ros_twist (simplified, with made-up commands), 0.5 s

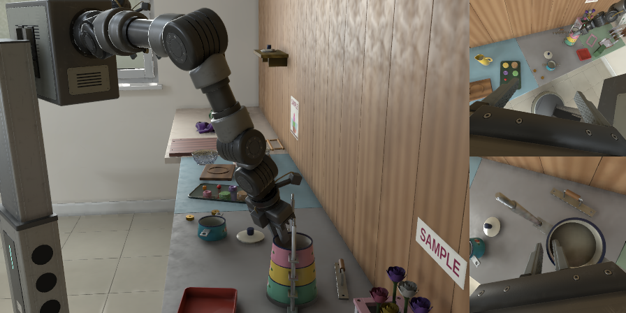R 269 -683 140, 46 9 -88, 0 -99 -11, 20. L 323 -10 531, 10 -61 -78, -96 -27 8, 110. Base. Camera -499 -1435 659, 62 74 -28, 76 -65 -2

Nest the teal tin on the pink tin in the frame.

right_twist: {linear: {x: -0.068, y: 0.126, z: 0.072}, angular: {x: 0.00, y: -0.01, z: -0.04}}
right_gripper: {position: 0.026}
left_twist: {linear: {x: 0.000, y: 0.000, z: 0.000}, angular: {x: 0.00, y: 0.00, z: 0.00}}
left_gripper: {position: 0.110}
cmd_vel: {linear: {x: 0.000, y: 0.000}, angular: {z: 0.000}}
